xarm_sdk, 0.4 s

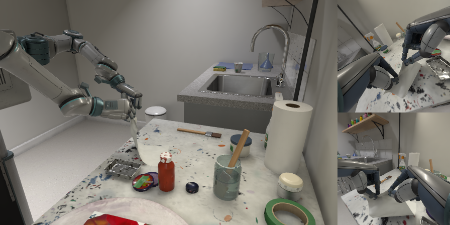R 430 294 167, -7 72 -69, 89 36 29, 0, tips 16 41 123, 17 54 121, 7 33 71, -8 29 65, -17 31 56. L 403 344 142, 15 -17 -97, -96 -24 -11, 0, tips 14 -41 123, 19 -51 120, 7 -33 71, -8 -29 64, -17 -31 57. Camera 916 -322 476, -43 82 -37, 89 46 -2
right.set_servo_cartesian([429.6, 294.5, 167.2, 157.3, -41.3, 127.7])
right.set_gripper_position(0)
right.move_thumb(15.8, 41.3, 123.0)
right.move_index(17.1, 54.2, 120.5)
right.move_middle(6.9, 33.2, 70.8)
right.move_ring(-7.9, 28.7, 64.5)
right.move_little(-16.7, 30.6, 56.2)
left.set_servo_cartesian([402.8, 344.3, 141.7, -173.7, -11.9, -77.1])
left.set_gripper_position(0)
left.move_thumb(13.7, -40.9, 123.1)
left.move_index(18.7, -51.2, 119.8)
left.move_middle(6.7, -33.2, 70.8)
left.move_ring(-7.9, -28.7, 63.9)
left.move_little(-17.3, -30.8, 56.6)

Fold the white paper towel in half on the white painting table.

right.set_servo_cartesian([429.7, 297.1, 173.9, 158.1, -38.4, 127.8])
right.set_gripper_position(4)
right.move_thumb(16.6, 57.2, 116.4)
right.move_index(18.9, 43.0, 116.6)
right.move_middle(6.9, 33.0, 69.6)
right.move_ring(-8.2, 29.0, 63.4)
right.move_little(-16.2, 30.5, 56.9)
left.set_servo_cartesian([402.6, 344.3, 142.6, -173.6, -11.9, -76.5])
left.set_gripper_position(2)
left.move_thumb(16.8, -56.1, 117.4)
left.move_index(19.3, -43.0, 116.9)
left.move_middle(7.2, -32.8, 69.8)
left.move_ring(-8.6, -29.2, 63.2)
left.move_little(-16.6, -30.7, 57.6)
